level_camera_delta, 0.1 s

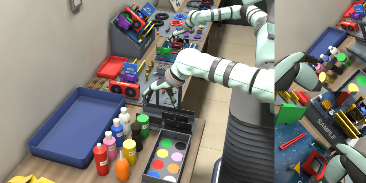R 209 818 1606, 0 100 0, -94 0 34, 33, tips 13 8 94, 12 70 94, 6 38 52. L 56 607 771, 6 100 -2, 94 -6 -33, 81, tips 13 10 103, 18 -89 104, 3 -90 105. Base. Camera 841, -2 58 81, 100 4 0

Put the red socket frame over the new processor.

R500504500500500500485t500508500i502492498m500500501 L500500500 B500500500
